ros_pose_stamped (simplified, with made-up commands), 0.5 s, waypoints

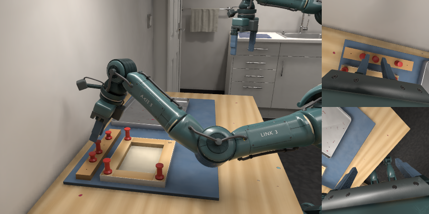R 476 -2 264, 0 0 -100, 0 -100 0, 110. L 523 627 90, 32 26 -91, 64 -77 1, 34. Base. Camera -145 966 457, 70 -61 -36, -66 -75 0
right_pose: {position: {x: 0.4762, y: -0.0020, z: 0.2643}, orientation: {x: -1.000, y: 0.000, z: 0.000, w: 0.000}}
right_gripper: {position: 0.1100}
left_pose: {position: {x: 0.5226, y: 0.6272, z: 0.0899}, orientation: {x: -0.919, y: -0.334, z: -0.198, w: 0.068}}
left_gripper: {position: 0.0335}
base: {forward: 0.0000, left: 0.0000, turn_left: 0.000}

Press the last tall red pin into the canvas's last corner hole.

right_pose: {position: {x: 0.4759, y: -0.0018, z: 0.2645}, orientation: {x: -1.000, y: 0.000, z: 0.000, w: 0.000}}
left_pose: {position: {x: 0.5250, y: 0.6288, z: 0.0855}, orientation: {x: -0.918, y: -0.334, z: -0.201, w: 0.069}}
base: {forward: -0.0002, left: 0.0000, turn_left: 0.000}
